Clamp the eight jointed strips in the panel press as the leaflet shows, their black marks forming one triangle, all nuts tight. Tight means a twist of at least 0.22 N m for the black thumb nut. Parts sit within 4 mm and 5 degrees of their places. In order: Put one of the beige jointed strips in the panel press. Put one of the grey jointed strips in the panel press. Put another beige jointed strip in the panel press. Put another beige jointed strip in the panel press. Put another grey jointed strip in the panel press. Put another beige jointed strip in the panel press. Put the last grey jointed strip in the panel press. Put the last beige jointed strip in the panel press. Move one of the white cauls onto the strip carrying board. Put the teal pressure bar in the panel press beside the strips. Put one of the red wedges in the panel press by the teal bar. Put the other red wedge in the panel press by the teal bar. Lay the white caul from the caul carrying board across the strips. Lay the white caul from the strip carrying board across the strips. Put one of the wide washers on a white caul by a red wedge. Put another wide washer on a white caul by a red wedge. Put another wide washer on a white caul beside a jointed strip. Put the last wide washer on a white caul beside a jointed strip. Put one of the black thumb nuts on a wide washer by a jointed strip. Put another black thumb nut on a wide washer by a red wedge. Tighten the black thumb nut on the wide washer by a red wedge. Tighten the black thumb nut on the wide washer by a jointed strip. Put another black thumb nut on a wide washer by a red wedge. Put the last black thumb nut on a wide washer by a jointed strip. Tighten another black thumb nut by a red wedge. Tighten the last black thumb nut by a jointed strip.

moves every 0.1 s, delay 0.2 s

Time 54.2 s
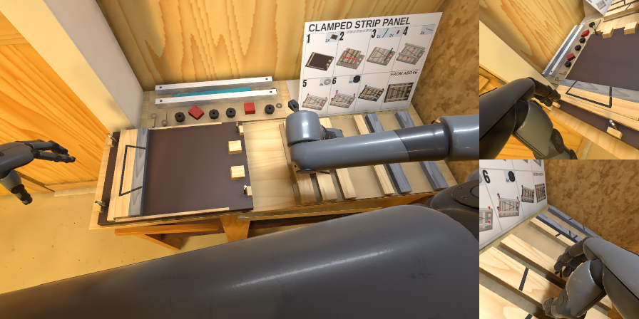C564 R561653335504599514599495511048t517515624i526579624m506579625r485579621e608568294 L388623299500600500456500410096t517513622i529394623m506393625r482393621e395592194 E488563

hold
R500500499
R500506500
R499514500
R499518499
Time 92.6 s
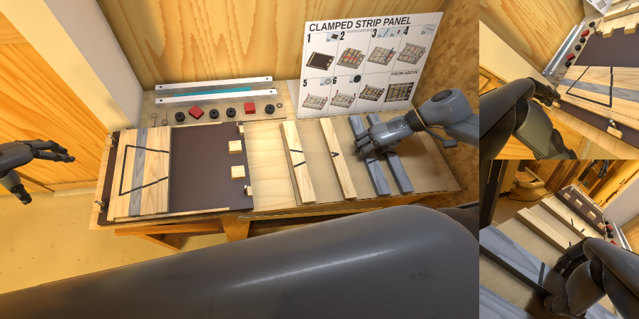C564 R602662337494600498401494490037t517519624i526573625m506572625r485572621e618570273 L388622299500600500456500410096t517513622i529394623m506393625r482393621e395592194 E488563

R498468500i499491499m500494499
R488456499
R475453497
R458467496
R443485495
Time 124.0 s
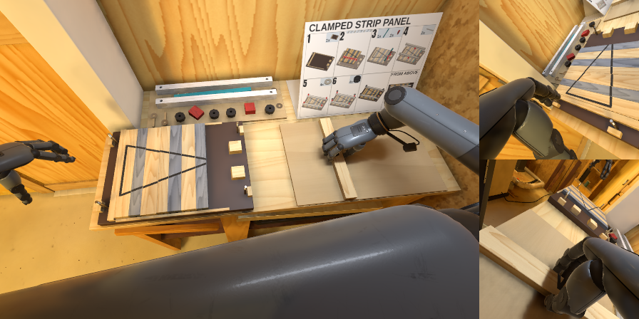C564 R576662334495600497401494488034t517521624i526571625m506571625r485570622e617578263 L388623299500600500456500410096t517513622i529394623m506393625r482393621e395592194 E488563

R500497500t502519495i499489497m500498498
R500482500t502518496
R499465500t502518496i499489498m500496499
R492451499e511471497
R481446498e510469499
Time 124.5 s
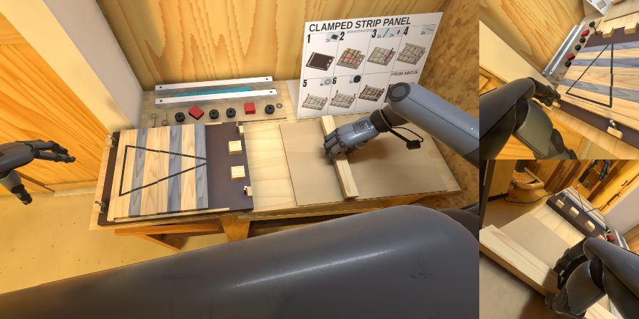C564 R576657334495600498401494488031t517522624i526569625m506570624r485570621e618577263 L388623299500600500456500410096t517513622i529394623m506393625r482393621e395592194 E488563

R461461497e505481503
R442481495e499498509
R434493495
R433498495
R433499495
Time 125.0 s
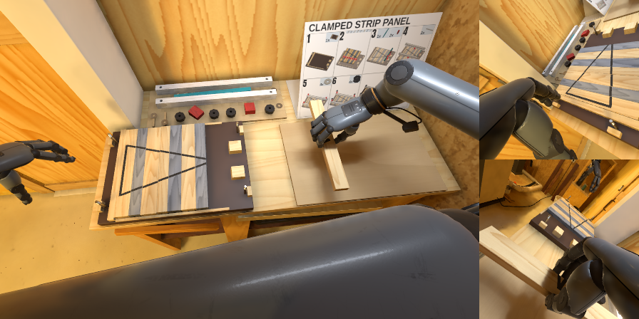C564 R557638332495600497401495488031t517522624i526569625m506570625r485570621e622566264 L388623299500600500456500410096t517513622i529394623m506393625r482393621e395592194 E488563

R433499495
R433500495
R432500495
R432500495
R433501495
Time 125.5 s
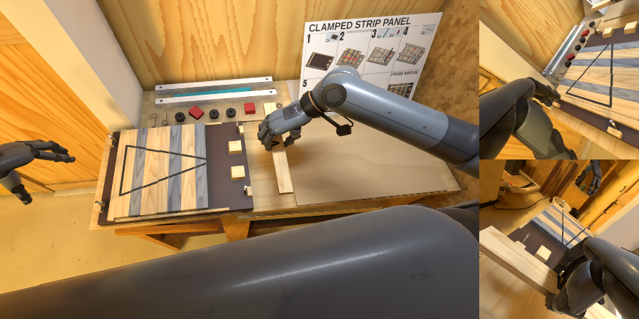C564 R521637329496600497401495488031t517522624i526569625m506570625r485570621e613579276 L388623299500600500456500410096t517513622i529394623m506393625r482393621e395592194 E488563

R435508495
R441517495
R461528496
R482533498
R495523499
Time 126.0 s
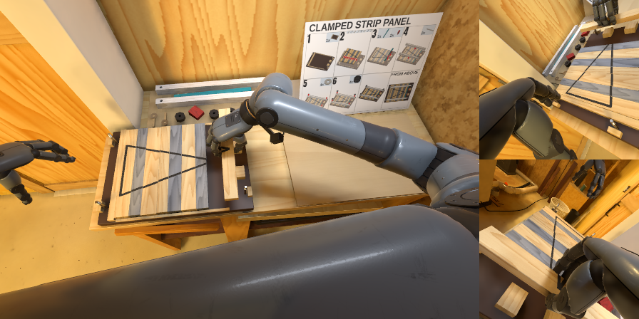C564 R490641327496600497401495488031t517522624i526569625m506570625r485570621e593594290 L388623299500600500456500410096t517513622i529394623m506393625r482393621e395592194 E488563

R500509500
hold
hold
R499507500499500500500
R499514500499499500500
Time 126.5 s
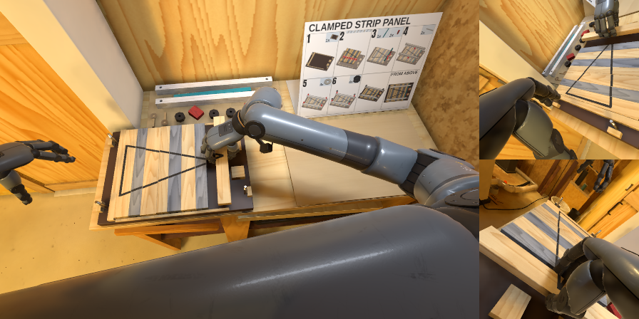C564 R485650326495600498401495488031t517522624i526569625m506570625r485570621e588598290 L388623299500600500456500410096t517513622i529394623m506393625r482393621e395592194 E488563

R500516499
R500513500t501513498i499491498m500497499r500499500
R500508500t500504499i500497499m500499499
Rt500499500i500501500m500501500r500501500
Rt500499500i500502500m500502500r500501500
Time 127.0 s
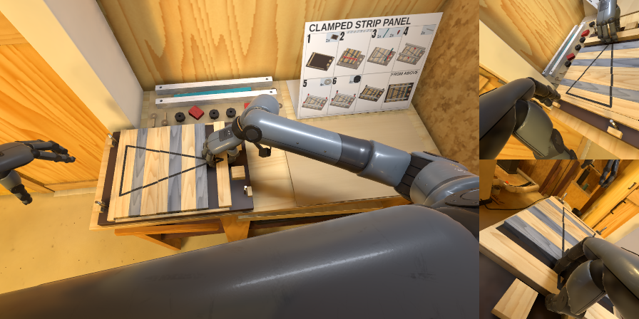C564 R485657326495600497401495487032t517522624i526569625m506570625r485570621e587600289 L388623299500600500456500410096t517513622i529394623m506393625r482393621e395592194 E488563

R500499499t500499500i500502500m500502500r500502500
Rt500498500i500502500m500503500r500503500
Rt500496500i501505500m500504500r500505500
hold
Rt500499500i500503499
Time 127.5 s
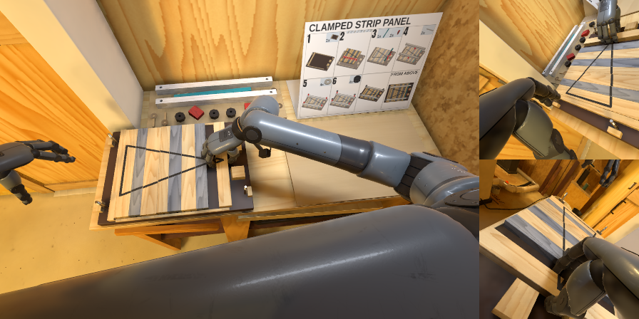C564 R485657326495600497401495487038t517519624i526572625m506573624r485573621e587600289 L388623299500600500456500410096t517513622i529394623m506393625r482393621e395592194 E488563

Rt500501500
R501500500499500501500
R502498501499500508500
R504496501498500515500
R505495500497500520500
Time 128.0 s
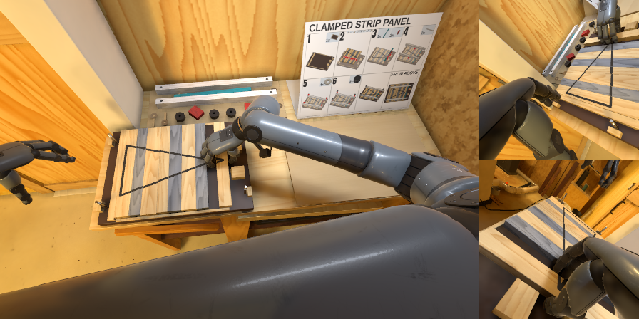C564 R485657326493600496401492487042t517517624i526576624m506576625r485576621e587600289 L388623299500600500456500410096t517513622i529394623m506393625r482393621e395592194 E488563

R503496500498500521500
R493497500499500514500
R483499499499500506500i500499500
R480500498
R485500498
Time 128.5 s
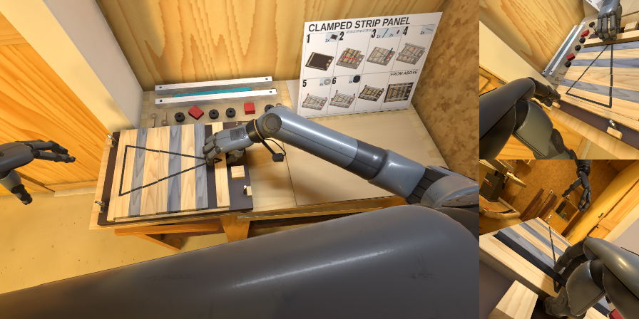C564 R482654326463593493408463488042t517517624i526576624m506576625r485576621e591601282 L388622299500600500456500410096t517513622i529394623m506393625r482393621e394592194 E488563

R492500499
hold
hold
Rt500502499
R499498499500500499500
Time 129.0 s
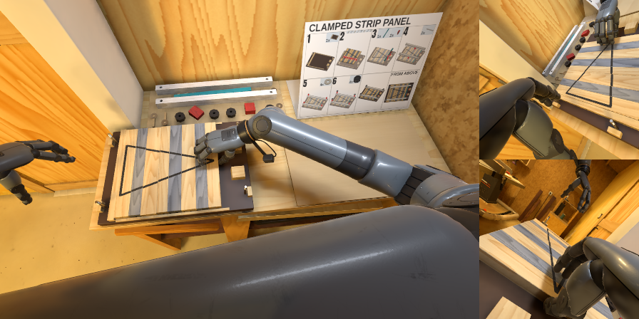C564 R477654325463593492408462488042t517517624i526575624m506576625r485576621e587603284 L388623299500600500456500410096t517513622i529394623m506393625r482393621e395592194 E488563

R499487499501500491500t500501500
R498475500503500483500
R498470500504500479500
R498472500503500480500
R499483500502500487500
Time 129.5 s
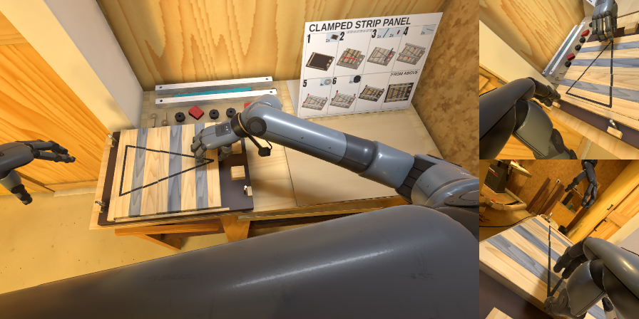C564 R478649325475597494404475487041t517518624i526575624m506576625r485576621e588600288 L388623299500600500456500410096t517513622i529394623m506393625r482393621e395592194 E488563

hold
hold
R501500500
hold
hold
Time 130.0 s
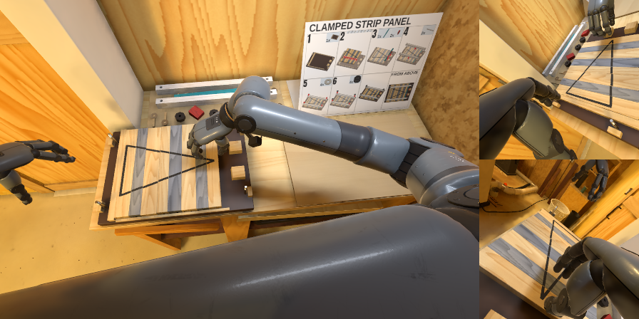C564 R478642325495600498401495487041t517518624i526575624m506576625r485576621e585597295 L388623299500600500456500410096t517513622i529394623m506393625r482393621e395592194 E488563

Rt500499500i500502501m500499500
Rt500492501i501509502m500491497r500494498
Rt500482501i502519502m500476480r502480487
Rt500474499i502525499m500470460r502465465
Rt500476497i502520497m500479460r502471456
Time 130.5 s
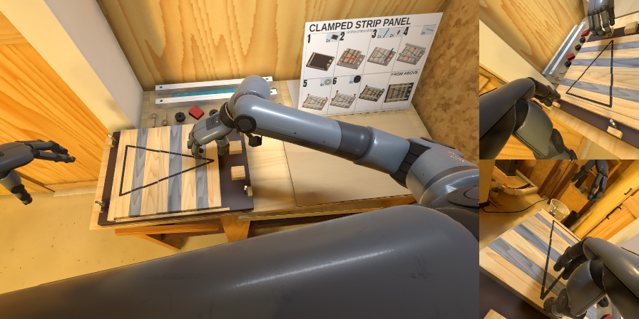C564 R478642325495600498401495487045t517514624i527581626m506570623r485572620e585597295 L388623299500600500456500410096t517513622i529394623m506393625r482393621e395592194 E488563

Ri501511497m500492475r501485464
Rm500498491
Rm500499494r500499493
Rm500500495r500501495
hold
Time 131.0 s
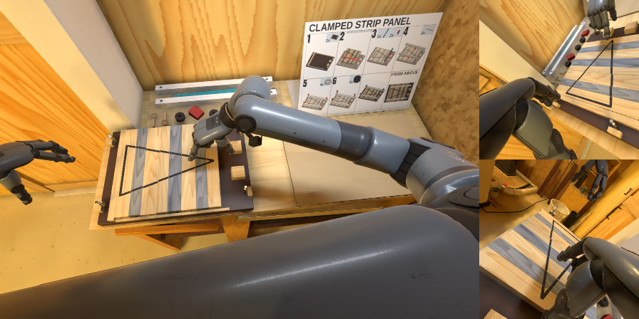C564 R478642325495600498401494487069t516487622i529602625m506543579r487539572e585597295 L388623299500600500456500410096t517513622i529394623m506393625r482393621e395592194 E488563

R500500506499505500500t500505502i499496501r500501497
R500502517498514500500t500511502i499490500
R500503528496523500500t500511502i499490500
R501504537495530501500t500510501i499493499
R502506543495534502500t500511500i499493499
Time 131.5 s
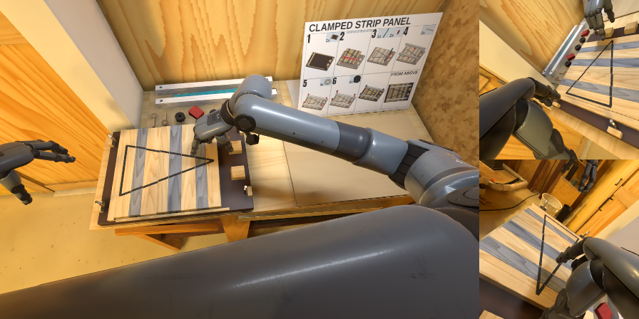C564 R478643330495600496400495501058t517494624i528594626m506544575r487540567e584598294 L388623299500600500456500410096t517513622i529394623m506393625r482393621e395592194 E488563

R501506544495535502500t500509500i499490500
R501505544495535503500t500509500i499489500
R501505544495535504500t500510500i499488500
R502506543496535504500t500509500i499489500
R502506543497536504500t500508500i499495500
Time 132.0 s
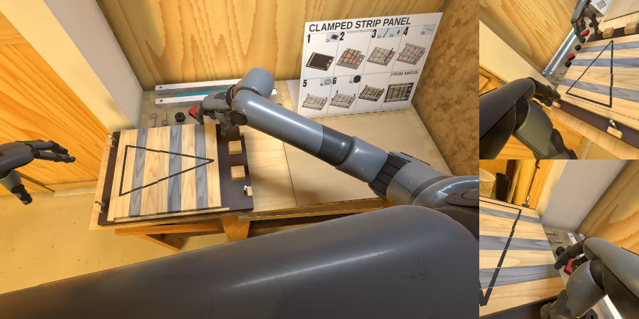C564 R478645351487599491417495555039t517507624i527582625m506544575r487540567e577604291 L388623299500600500456500410096t517513622i529394623m506393625r482393621e395592194 E488563

R502506543497536504500t500507500i500496500
R501505544498536505500t500498500
R501505543499535505500t500501499i499493499m500500499r500500499
R501506542499535506500t500502500i500499500m500501500r500501500e466498508
R501507537500531505500t500504499i500498499e476491515
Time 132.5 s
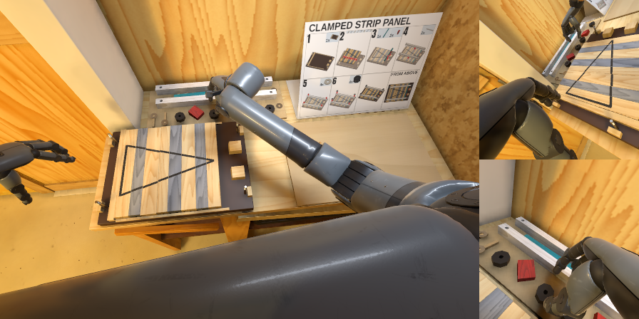C564 R478648378473596497476497597024t517517624i526571625m506544575r487540567e560610289 L388623299500600500456500410096t517513622i529394623m506393625r482393621e395592194 E488563

R501508528501523503500t501510499i500494499m500500499r500500499e485489516
R501507517501514502500t500501500i500501500m500499500r500499500e491492511
R501503507501506501500t500501500
Rm500500501r500500501
Ri500502500
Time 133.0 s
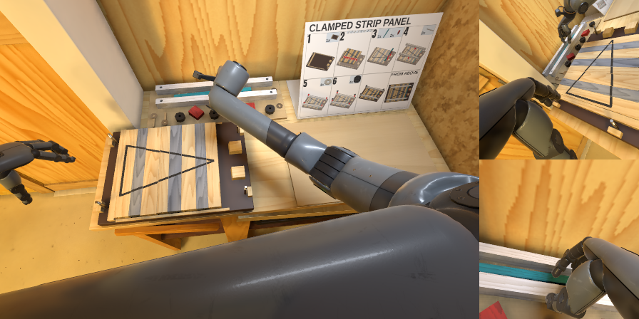C564 R479652393467594508518498598016t517523623i525567624m506544574r487540566e549606295 L388623299500600500456500410096t517513622i529394623m506393625r482393621e395592194 E488563

R500500500i500501500
R500504501
R500511500e504497504
R500516500e505497505
R502518500e501499502
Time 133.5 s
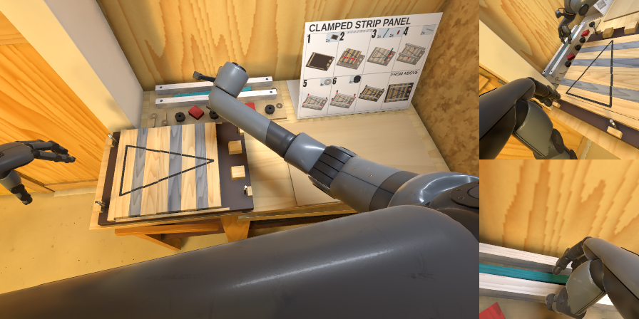C564 R479653393467594509519497598019t517522623i526570625m506544575r487540567e548606295 L388623299500600500456500410096t517513622i529394623m506393625r482393621e395592194 E488563

R501514499e498500499
R500507499e499500499
Rt500504500i500496500
hold
Rt500504500
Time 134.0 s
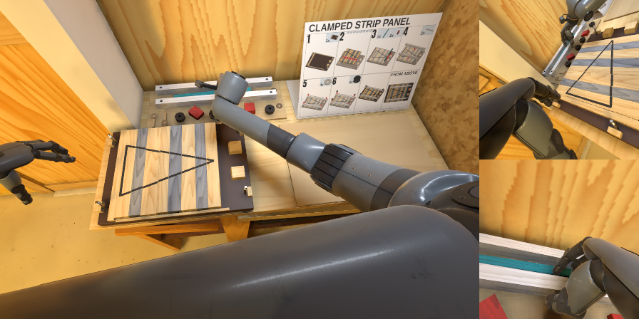C564 R479660393467594509519497598019t517522623i526570625m506544575r487540567e549606297 L388623299500600500456500410096t517513622i529394623m506393625r482393621e395592194 E488563

Rt500503500i500496500
Rt500503500i500496500
Rt500503500i500501500
Rt499500500
Rt500509498i499489497m500500499r500500499
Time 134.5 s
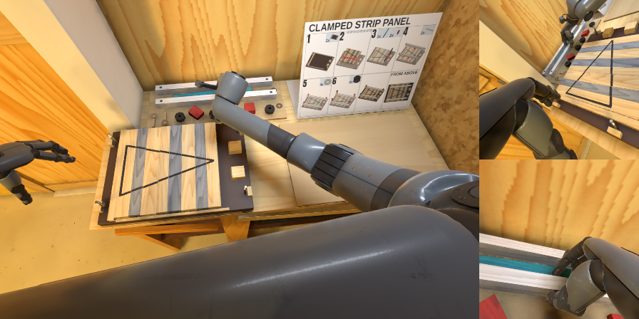C564 R479660393467594509519497598011t517527623i525565625m506544575r487540567e549606297 L388623299500600500456500410096t517513622i529394623m506393625r482393621e395592194 E488563

Rt502521493i498477492m500500497r500500497
Rt504530488i498470486
R500491500i498472487m500500497r500500497
R500473500i498471487m500500497r500500497
R500454500m500500497r500500497
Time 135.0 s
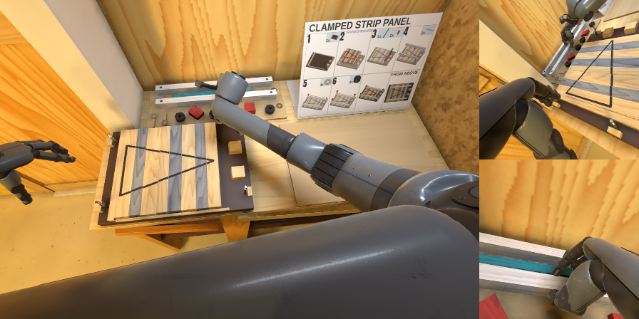C564 R479660393467594509519497598007t516530623i525563624m506544572r487540564e549606296 L388623299500600500456500410096t517513622i529394623m506393625r482393621e395592194 E488563

R502439498t509528489m500500497r500500497
R512441487m500500497r500500497e520499500
R526455470e533507487
R538475456t510529488m500500497r500501497e541514472
R543489450e544515462
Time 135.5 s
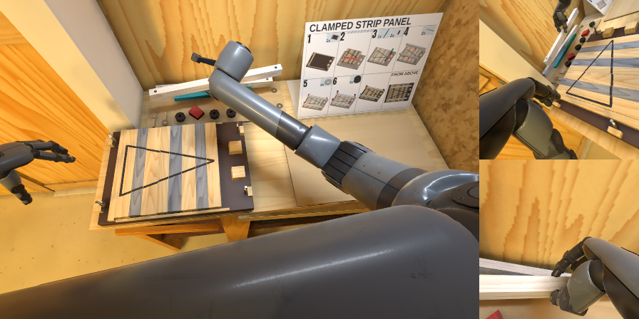C564 R483635389467594509519497598006t513530623i525562624m506544568r487540560e555605297 L389623299500600500456500410096t517513622i529394623m506393625r482393621e395592194 E488563

R547497450e546511456
R551499454m500501498r500501499e546505453
R556499462e547498453
R561499471e547490454
R565500480e544484457
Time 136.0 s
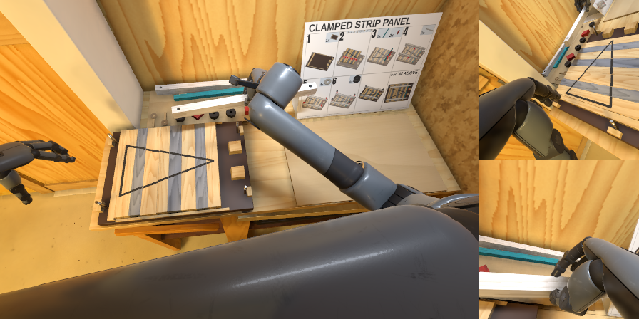C564 R507630364467594509519497598007t514530623i525562624m506545564r487542557e579611276 L388623299500600500456500410096t517513622i529394623m506393625r482393621e395592194 E488563

R568500488e541479461
R569499494e537475465
R569499496
R569499496
R568499496
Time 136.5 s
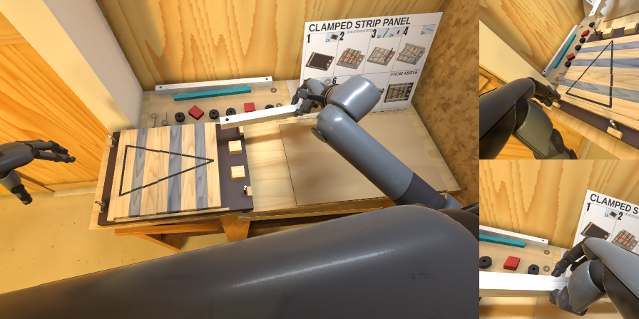C564 R539630356467594509519497598007t514530623i525562624m506545564r487542557e601602254 L388623299500600500456500410096t517513622i529394623m506393625r482393621e395592194 E488563

R568501496t510529488i498472486r500501500
R568504496
R557517497
R540539498
R522551499
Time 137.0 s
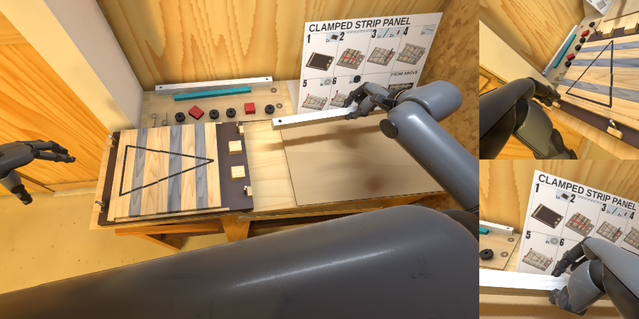C564 R580632354467594509518497598007t515530623i525562624m506545564r486543557e613587239 L388623299500600500456500410096t517513622i529394623m506393625r482393621e395592194 E488563

R508549500
R500534500
R498515499
hold
hold
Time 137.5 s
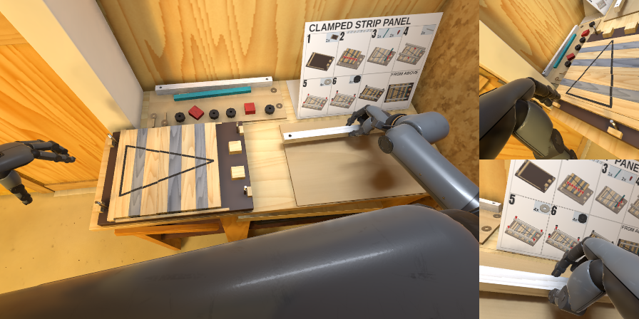C564 R588653353467594508518498598008t516530623i525562624m506545564r486543557e611591238 L388623299500600500456500410096t517513622i529394623m506393625r482393621e395592194 E488563

hold
R500507501498502499500
R500514501496504499500
R500513500497503499500
R500509500t507523492i498478491
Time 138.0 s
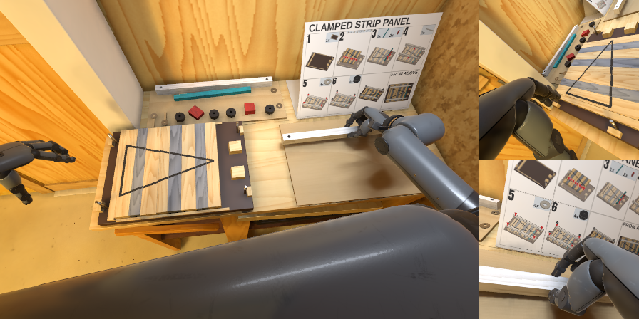C564 R588656354468594507520499598008t516530623i525562624m506545564r486543557e610592238 L388623299500600500456500410096t517513622i529394623m506393625r482393621e395592194 E488563

R500504499t502508498i499492498
R500501499t500499500i500501500
Rt500499500i500501500
Rt500499500i500502500
Rt500499500i500502500
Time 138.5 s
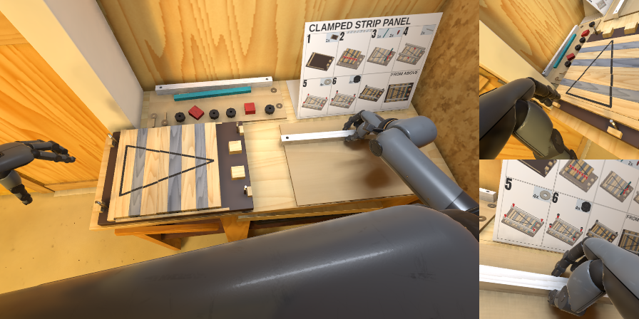C564 R588660354469595506522501598010t515528623i525564625m506545564r486543557e608595239 L388623299500600500456500410096t517513622i529394623m506393625r482393621e395592194 E488563

Rt501494500i501505500m500500502r500499501
Rt501493500i500506500m500499505r500499505
Rt501495500i500504500m500498507r500497507
Ri500502500m500499507r500498507
Rm500500506r500499505
Rr500500503
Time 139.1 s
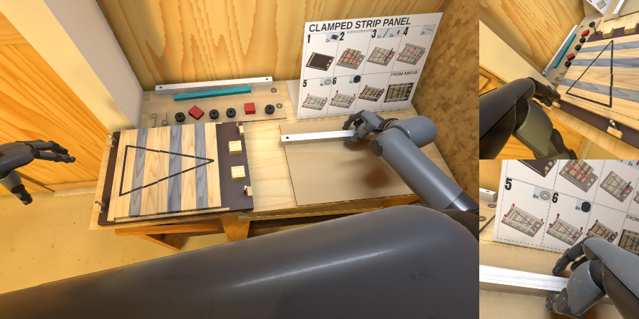C564 R588660354469595506522501598020t516521623i526570625m506544568r487541561e608595239 L388623299500600500456500410096t517513622i529394623m506393625r482393621e395592194 E488563

Rt500501500
Rm500500501r500500501
hold
R500499500
R500493500
R500486500
R500482500
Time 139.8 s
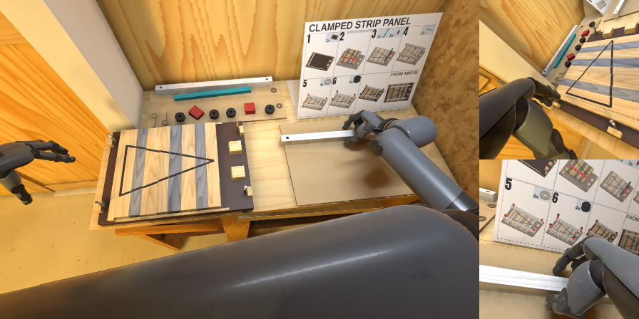C564 R588660354469595506522501598019t516522623i526571625m506544575r487540566e608595239 L388623299500600500456500410096t517513622i529394623m506393625r482393621e395592194 E488563

R500483500
R499490500
hold
hold
hold
